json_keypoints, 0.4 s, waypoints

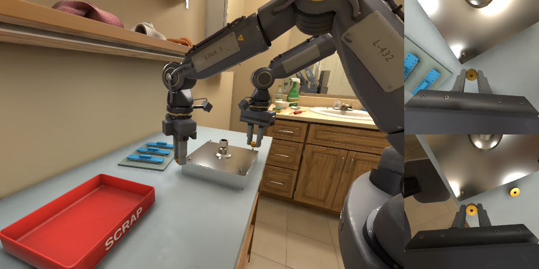R 472 -10 64, 0 1 -100, 100 -2 0, 24. L 558 270 65, 1 0 -100, -95 32 -1, 25. Base. Camera 185 593 301, 63 -71 -31, -74 -68 3
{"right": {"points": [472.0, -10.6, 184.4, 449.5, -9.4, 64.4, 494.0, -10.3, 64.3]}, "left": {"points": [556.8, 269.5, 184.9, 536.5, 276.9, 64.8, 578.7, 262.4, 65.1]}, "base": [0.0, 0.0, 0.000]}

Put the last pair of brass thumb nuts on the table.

{"right": {"points": [481.3, -29.0, 149.3, 466.2, -16.7, 29.3, 495.6, -41.7, 29.3]}, "left": {"points": [552.3, 295.0, 149.6, 543.1, 312.1, 29.6, 564.0, 278.7, 29.7]}, "base": [0.0, -0.3, 0.000]}
